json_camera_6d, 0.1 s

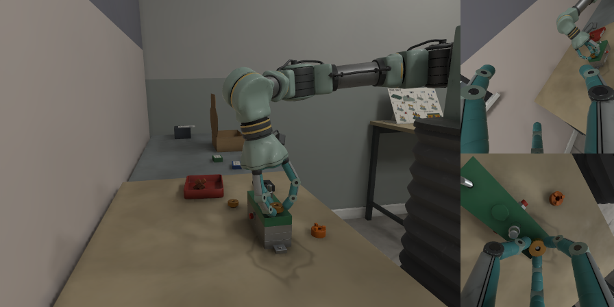R 94 107 623, 26 94 21, 44 8 -89, 24, tips 0 -20 146, 18 10 146, -17 10 146. L 272 -42 208, -89 2 46, 46 0 89, 142, tips 0 82 147, 71 -41 147, -71 -41 147. Base. Camera 337, -2 -97 -23
{"right": {"position": [0.094, 0.107, 0.623], "rotation": [0.858, -0.326, 0.397, 0.443, 0.078, -0.893], "gripper": 0.024, "thumb": [0.000, -0.020, 0.146], "index": [0.018, 0.010, 0.146], "middle": [-0.017, 0.010, 0.146]}, "left": {"position": [0.272, -0.042, 0.208], "rotation": [-0.018, -1.000, 0.010, 0.461, 0.001, 0.887], "gripper": 0.142, "thumb": [0.000, 0.082, 0.147], "index": [0.071, -0.041, 0.147], "middle": [-0.071, -0.041, 0.147]}, "base": [0.000, 0.000, 0.000]}

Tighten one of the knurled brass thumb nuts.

{"right": {"position": [0.094, 0.106, 0.623], "rotation": [0.855, -0.327, 0.402, 0.448, 0.077, -0.890], "gripper": 0.010, "thumb": [0.000, -0.017, 0.145], "index": [0.014, 0.008, 0.144], "middle": [-0.013, 0.007, 0.145]}, "left": {"position": [0.272, -0.042, 0.209], "rotation": [-0.018, -1.000, 0.010, 0.461, 0.001, 0.887], "gripper": 0.142, "thumb": [0.000, 0.082, 0.147], "index": [0.071, -0.041, 0.147], "middle": [-0.071, -0.041, 0.147]}, "base": [0.000, 0.000, 0.000]}
